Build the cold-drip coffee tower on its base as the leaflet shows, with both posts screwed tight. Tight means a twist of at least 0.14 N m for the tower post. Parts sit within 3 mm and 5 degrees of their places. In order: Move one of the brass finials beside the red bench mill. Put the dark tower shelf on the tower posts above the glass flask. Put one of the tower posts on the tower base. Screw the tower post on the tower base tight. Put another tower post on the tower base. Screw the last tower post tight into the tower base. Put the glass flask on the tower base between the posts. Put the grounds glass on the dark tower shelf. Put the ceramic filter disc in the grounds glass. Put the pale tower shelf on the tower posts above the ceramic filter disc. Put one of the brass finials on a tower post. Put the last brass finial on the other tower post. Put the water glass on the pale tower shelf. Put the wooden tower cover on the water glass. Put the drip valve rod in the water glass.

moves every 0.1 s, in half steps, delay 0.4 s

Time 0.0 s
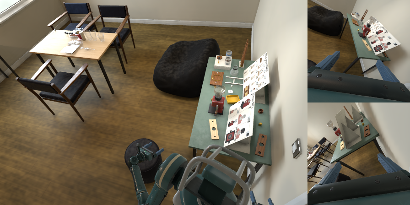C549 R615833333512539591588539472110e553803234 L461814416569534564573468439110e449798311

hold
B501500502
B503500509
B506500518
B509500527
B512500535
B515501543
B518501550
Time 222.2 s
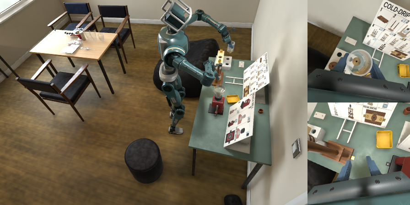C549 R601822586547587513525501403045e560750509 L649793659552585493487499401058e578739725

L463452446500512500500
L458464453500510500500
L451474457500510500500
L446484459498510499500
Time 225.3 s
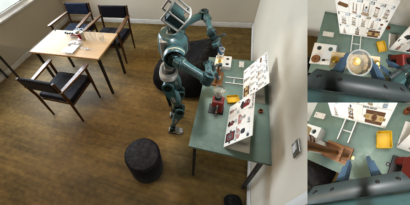C549 R601822586547587513525501403045e560750509 L616784626549585478459500409058e586732712

hold
hold
hold
L494478504
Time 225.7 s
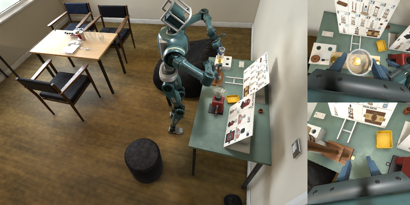C549 R601822586547587513525501403045e560750509 L616784626548585478459499409074e586733713

L489454506
L486444511
L486446518500500500506
L486454527500498500500
L490464533500496500500
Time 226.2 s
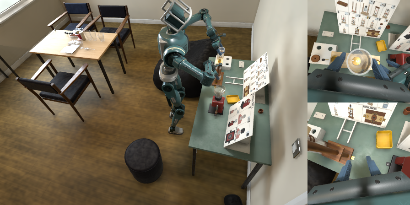C549 R601822586547587513525501403045e560750509 L615781626548585478459499409076e585730714

L491476540500496500500
L495486546500496500500
L498498554501494503500
L501510557
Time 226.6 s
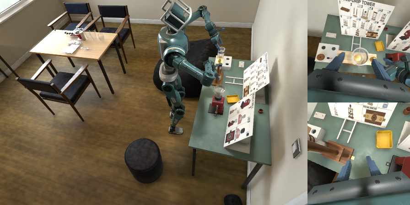C549 R601822586547587513525501403045e560750509 L612770631549585478460500409082e581726719

L505524559500494500500
L509534563500494500500
L513548565500494500500
L518560567500492500500
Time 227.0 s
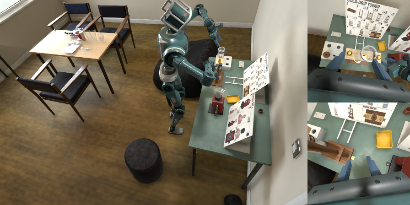C549 R601822586547587513525501403045e560750509 L611767640549585480463499407082e576726726

L521568566502490501500
L524574563502490501500
L525578562500492500500
L527580558500492500500
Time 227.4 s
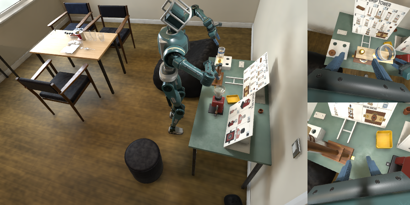C549 R601822586547587513525501403045e560750509 L612775654550585482467499406082e566732736

L527580558500492500500
L528582556500492500500e486510507
L528580556500490500500e492510503
L527578558500490500500
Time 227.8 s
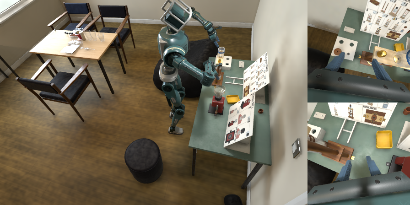C549 R601822586547587513525501403045e560750509 L618791668550585485473499404082e557738743

L522580558502492501500
L523580556500492500500
L521580551500492500500
L519580541500492500500
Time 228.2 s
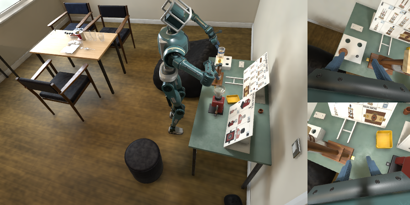C549 R601822586547587513525501403045e560750509 L624809680551585488480499402082e553742745

L517572530500492500500
L515564520500494500500
L514556513500494500500
L512550508
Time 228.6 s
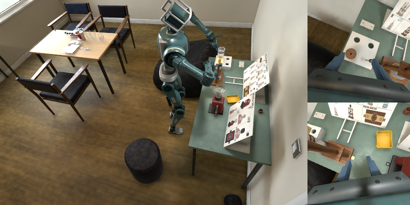C549 R601822586547587513525501403045e560750509 L629827693551586492486499401082e553746744

L512544503502496501500
L510536502
L506520501500498500500
hold
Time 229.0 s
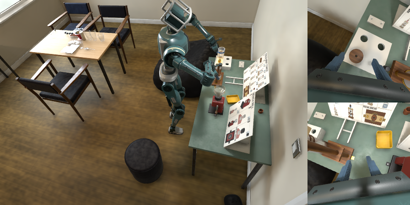C549 R601822586547587513525501403045e560750509 L633842698551586494491499400082e558752741

hold
hold
hold
hold
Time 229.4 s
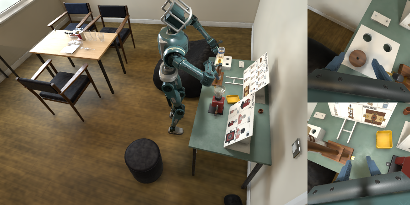C549 R601822586547587513525501403045e560750509 L635850698551586496494499400082e561756738

hold
L504514500
L509528500
L509532500
L506524501
L503512499
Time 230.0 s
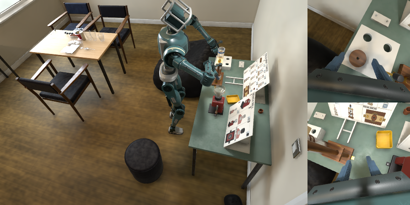C549 R601822586547587513525501403045e560750509 L635850698551586496494499400082e561756738

L501504498
hold
L500500500500500500460
L500500500500500500460
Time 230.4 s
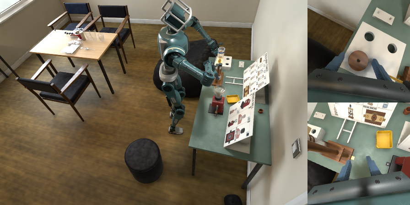C549 R601822586547587513525501403045e560750509 L637856698551586496494499400082e563760735

L499500502500500500460
L499500502500500500460
L500500500500500500460
L500500500500500500490
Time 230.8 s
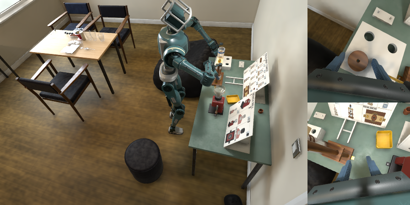C549 R601822586547587513525501403045e560750509 L637856698551586496494499400070e563760735

L500500500500500500490
L500500500500500500490
hold
hold
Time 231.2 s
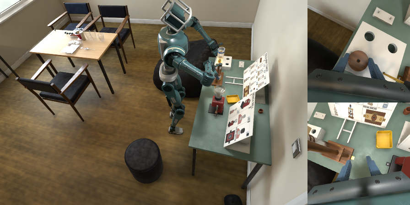C549 R601822586547587513525501403045e560750509 L637856698551586496494499400056e563760735

hold
hold
L500486500
L500474500
L500470500
L500476500
L500486500
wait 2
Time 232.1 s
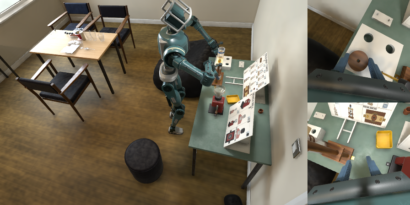C549 R601822586547587513525501403045e560750509 L637853698551586496494499400056e563758736

hold
L498476490500502500500
L496450481500504500500
L492428473500506500500
L490414467500508500500
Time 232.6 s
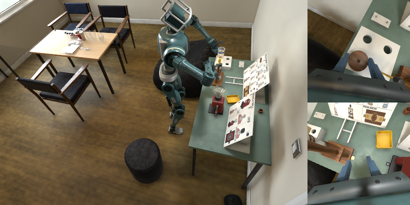C549 R601822586547587513525501403045e560750509 L637850698551586496494499400056e562756737

L490408463500508500500e489462515
L489408460500508500500e493464510
L487406459500508500500e491464511
L487406459499508502500
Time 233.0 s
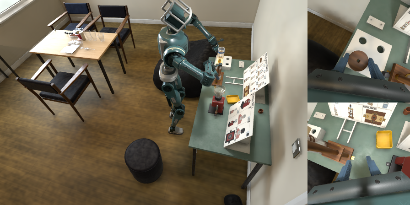C549 R601822586547587513525501403045e560750509 L636840695551586495491499400056e560752739

L486408457499510502500
L486410452500510500500
L484412451500508500500
L483414449500508500500
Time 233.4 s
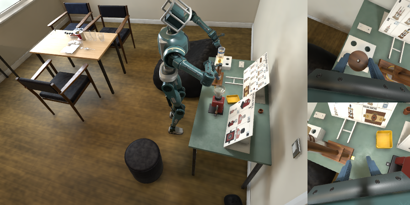C549 R601822586547587513525501403045e560750509 L633819686551586491484499401056e558744742

L483414444500508500500
L482416442500508500500
L480422436500508500500
L479426434500508500500
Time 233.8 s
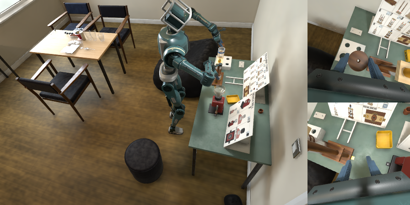C549 R601822586547587513525501403045e560750509 L629797675550586487477499403056e559738742

L480434432500508500500e536462468
L480444432500508500500
L481454430500508500500
L481466430500506500500
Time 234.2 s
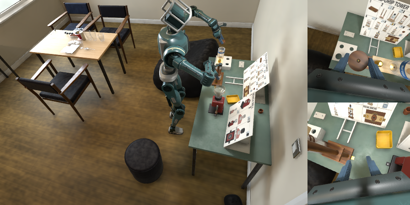C549 R601822586547587513525501403045e560750509 L625778661549586485470500404056e566732736

L482478433500506500500
L482488433498506499500
L484502434498506499500
L486516439500506500500
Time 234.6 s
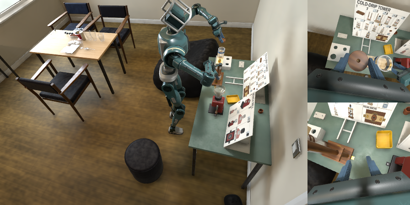C549 R601822586547587513525501403045e560750508 L620767646548586482465500406056e575725727

L491524457499504502500
L494524473
L497514488498502499500
L499506497
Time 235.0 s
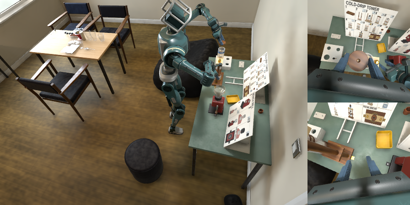C549 R601822586547587513525501403045e560750509 L616765631547586480461500408056e583723715

hold
hold
hold
hold
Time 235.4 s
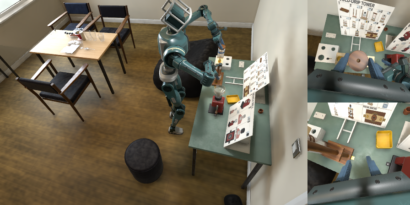C549 R601822586547587513525501403045e560750508 L615769626547586479459499409056e585724713

hold
L500506500
L500512500
L500516500
L500516500e501500498
hold
L498502499
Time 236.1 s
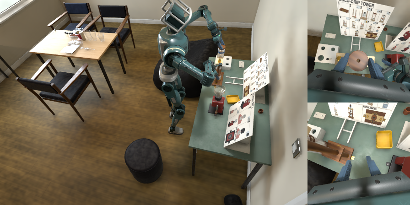C549 R601822586547587513525501403045e560750508 L615771626547586478459499409056e585725713

hold
hold
L500502500502500501520
hold
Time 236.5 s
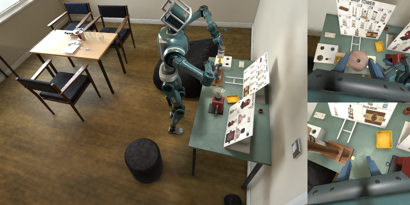C549 R601822586547587513525501403045e560750509 L615773626547586478459499409056e585725713

hold
hold
hold
hold
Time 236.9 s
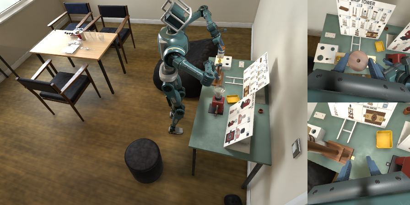C549 R601822586547587513525501403045e560750509 L615773626547586479459500409056e585725713

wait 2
L497482503
L493466510
L492460527500498500500
L495466546500498500466
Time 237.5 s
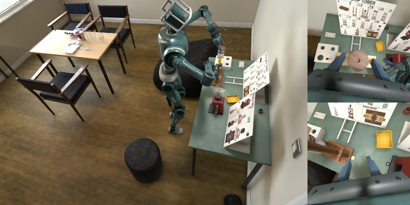C549 R601822586547587513525501403045e560750509 L615773626547586479459500409076e585725713

L499474556500498500500
L502486560502496501500
L505498559
L506512555500498500500
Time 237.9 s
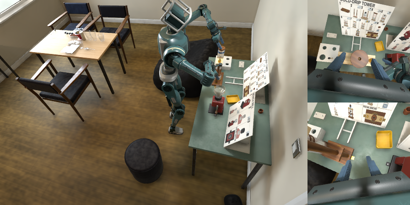C549 R601822586547587513525501403045e560750509 L614766630547586479460500408076e581722718

L509528554499496502500
L511544555499496502500
L513558554500496500500
L514572552500496500500
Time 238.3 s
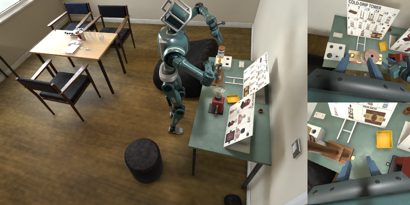C549 R601822586547587513525501403045e560750509 L614764643547586481462500408043e573725729

L516582549500494500500e468528527
L515588544500494500500
L514590541500494500500
L513592539
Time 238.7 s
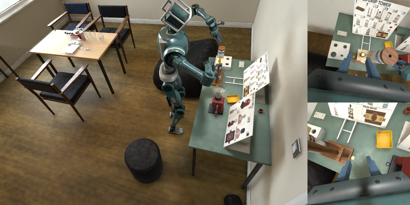C549 R601822586547587513525501403045e560750509 L616773654547586481464500407042e567730735

L513594539502496501500
L514594537500494500500
L515594535500494500500
L514594532500494500500
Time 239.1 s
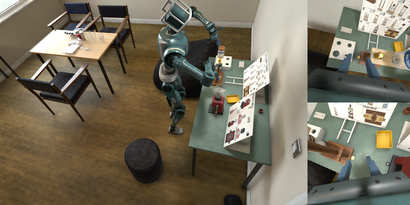C549 R601822586547587513525501403045e560750508 L620792664548586483468499405042e561737740

L513584525
L511572520500496500500e511516490
L510554511e515512487
L509540504500498500500
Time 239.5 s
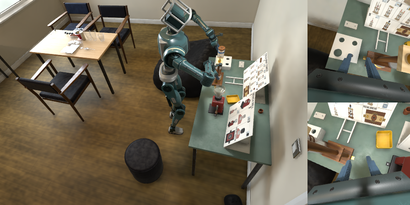C549 R601822586547587513525501403045e560750508 L623813672548587485472499404042e559744741

L504522502
L502506501
L500500500
hold
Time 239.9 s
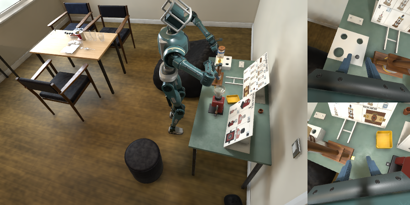C549 R601822586547587513525501403045e560750509 L626830676548587487475499403042e562749739

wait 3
L505518498
L510534498
L508536497
L507528499
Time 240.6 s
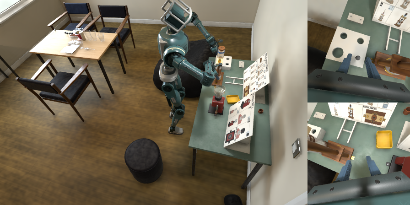C549 R601822586547587513525501403045e560750509 L627832677548586487475499403042e562750738

L503516499
hold
hold
L500498500500500500460
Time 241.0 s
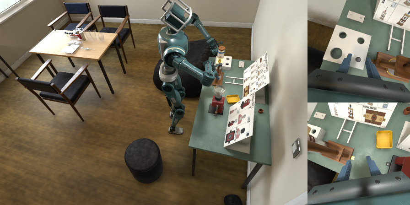C549 R601822586547587513525501403045e560750509 L628838676548587487475499403042e564752736

L500500500500500500460
L500500500500500500460
hold
hold
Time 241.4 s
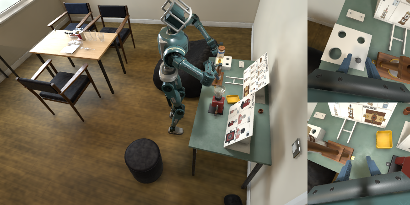C549 R601822586547587513525501403045e560750509 L628840676548587487475499403042e565753736

hold
hold
hold
L500480500
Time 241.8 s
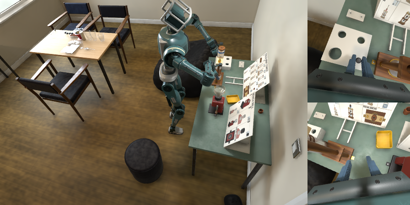C549 R601822586547587513525501403045e560750509 L628840676548587487475499403015e565753736

L500460500
L500450500
L500448500
L500452500
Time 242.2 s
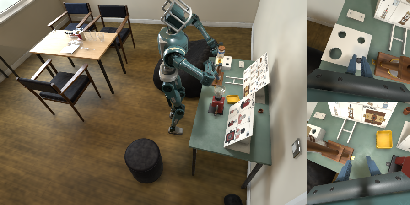C549 R601822586547587513525501403045e560750509 L628838676548586487475499403015e564752736

L500462500
L500480500
hold
hold
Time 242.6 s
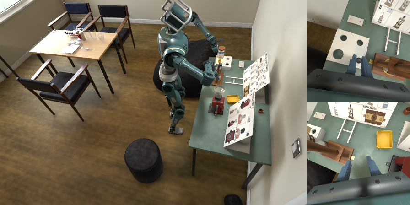C549 R601822586547587513525501403045e560750509 L628828676549586487475499403014e563749738

L497480488
L493454475500502500500
L492430468500504500500
L491414465500504500500
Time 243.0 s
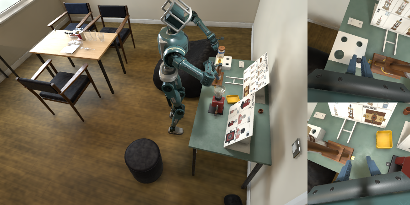C549 R601822586547587513525501403045e560750509 L628825676548587487475499403014e561747739

L490404467502504501500
L492400473502506501500
Re500500500 L493400477e503462497
L493400477499504502500e507460494
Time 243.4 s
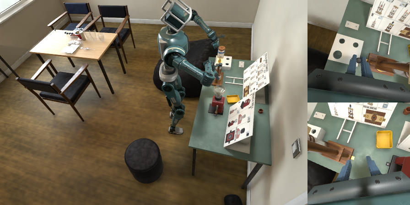C549 R601822586547587513525501403045e560750509 L627810670548586486473499404014e562743739

L493400477499506502500e504462495
L493400477
L493400475500504500500
L493398471500504500500
